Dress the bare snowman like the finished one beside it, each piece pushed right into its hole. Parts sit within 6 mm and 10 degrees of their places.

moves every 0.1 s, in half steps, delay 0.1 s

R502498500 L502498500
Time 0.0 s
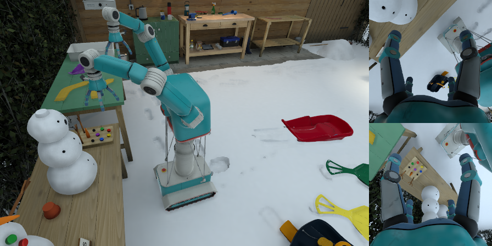C539 R405606545500600500534500406126t500427623i572500623m500572623r428500623e441589596 L405633452500600500466500594126t500573623i573500623m500427623r427500623e474599438

R502492502 L502492502e497502490
R504478502e508480499 L504478502e492498479
R506464501e510464499 L504462500e489490473
R506450499e508456497 L504450500e487482477
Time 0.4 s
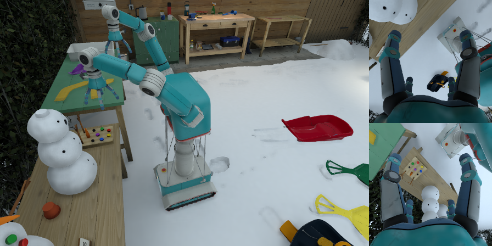C539 R406602545500600500534500406126t500427623i572500623m500572623r428500623e442585595 L406629452500600500466500594126t500573623i573500623m500427623r427500623e472598435

R502442502e503454494 L502442502500500502500e484480486
R500446502e503456494 L500446502e487478491
R502452500e504458498 L500452500e489476495
R502454500e504456498 L502454500e490474497
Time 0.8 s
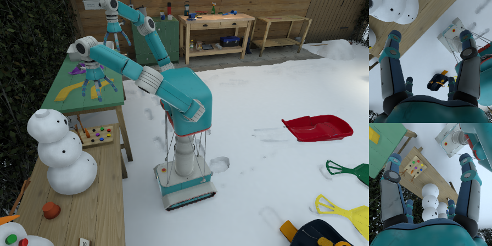C539 R406591545500600500534499406126t500427623i572500623m500572623r428500623e443575594 L406617452499600500466499594126t500573623i573500623m500427623r427500623e470593432

R500454500e502458498 L502454500e490474497
R500456500e502458498 L500456500e490474497
R500462500e500460502 L500464500e489478495
R498476500e499466508 L500478502e489486489
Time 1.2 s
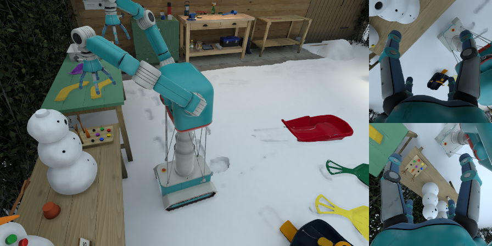C539 R406582545500600500534500406126t500427623i572500623m500572623r428500623e443566593 L405608452499600500466500594126t500573623i573500623m500427623r427500623e468587431

L500492500500500498500e491500491
Le494504497
hold
hold
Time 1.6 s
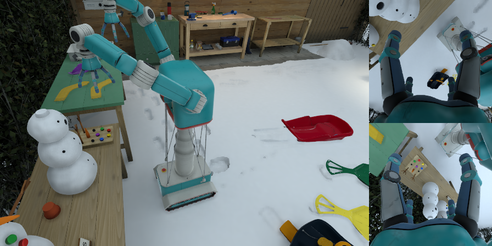C539 R405581545501600500534500406126t500427623i572500623m500572623r428500623e443564594 L405608452500600500466500594126t500573623i573500623m500427623r427500623e466587430

hold
B502500498
B512500490
B527499477
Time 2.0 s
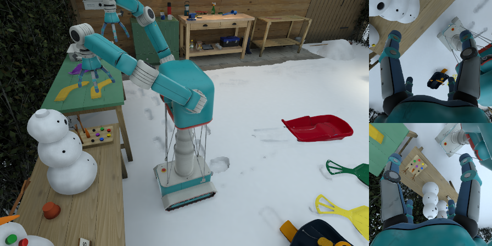C539 R405581545500600500534500406126t500427623i572500623m500572623r428500623e443564594 L405608452500600500466500594126t500573623i573500623m500427623r427500623e466587430

B540499464
R488502501 L488502501 B550499456
B555498450
R504496502 L502496502 B555496452
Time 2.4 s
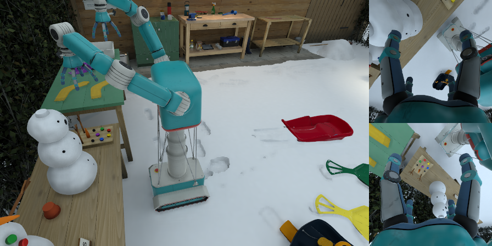C539 R388581551500600500521500402126t500427623i572500623m500572623r428500623e431564595 L375608459500600500479500598126t500573623i573500623m500427623r427500623e432587430

B550495462
B539494477
B525493496
R514494496 L514492498
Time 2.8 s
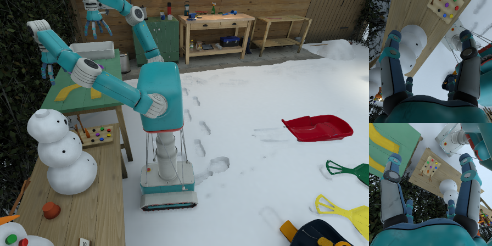C539 R374582560501600500509499400126t500427623i572500623m500572623r428500623e425564598 L350608470501600500492500600126t500573623i573500623m500427623r427500623e405587433

R512494497
hold
hold
hold
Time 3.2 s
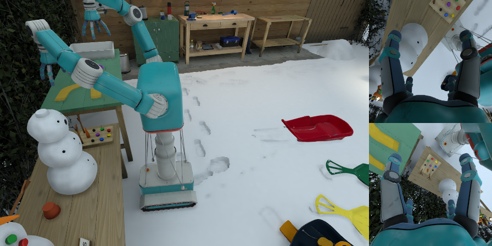C539 R374581556500600500512500401126t500427623i572500623m500572623r428500623e422564596 L354607466500600500488500599126t500573623i573500623m500427623r427500623e408587431

L500498498
hold
hold
hold
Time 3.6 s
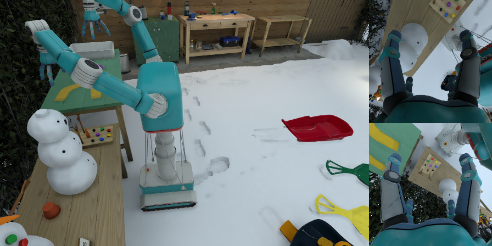C539 R374581556500600500512500401126t500427623i572500623m500572623r428500623e422564596 L353608466500600500488500599126t500573623i573500623m500427623r427500623e408587431

hold
L514502478498498504500t500494500i494500500m500506500r506500500e519490468 B500500500
L527508457499496506500t500488500i488500500m500512500r512500500e541478435
L543516431499494508500t500489500i488500500m500512500r512500500e556480409
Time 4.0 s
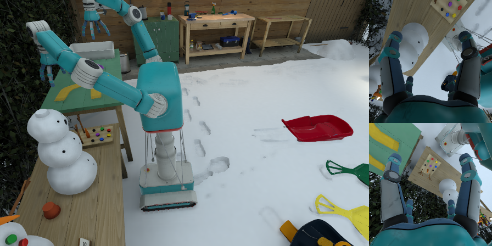C539 R374581557501600500512499401126t500427623i572500623m500572623r428500623e422564596 L355609463498600499487501599124t500569623i569500624m500431624r431500624e410586429

L547526416497494510500t500491500i489500500m500511500r511500500e563494394
L548534408497494512500t500494500i490500500m500510500r510500500e567510392
L548536406497494512500t500495500i496500500m500504500r504500500e569518398
L548538406497494512500t500495500i496500500m500504500r504500500
